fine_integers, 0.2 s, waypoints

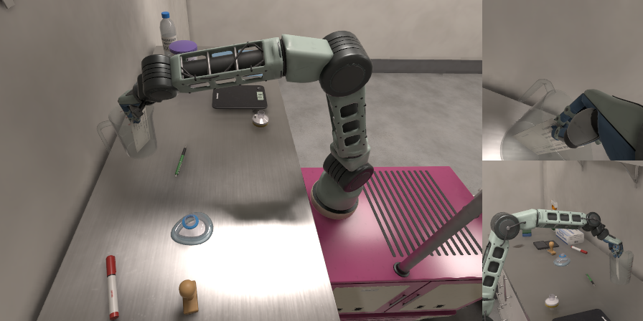R 968 -70 137, 9 -17 -98, 88 -45 16, 0, tips 13 33 104, 20 41 105, 5 43 105, -9 36 47, -18 35 43. Camera 695 560 619, -5 -69 -72, -100 4 3
96811,-7042,13697,25202,15293,-108,0,1297,3330,10397,2040,4087,10519,504,4282,10477,-866,3595,4709,-1832,3507,4287

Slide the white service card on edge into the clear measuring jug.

96808,-7071,12560,25208,15294,-129,68,1697,4730,9897,1830,3509,10273,505,3721,10163,-895,3540,4675,-1780,3427,4346
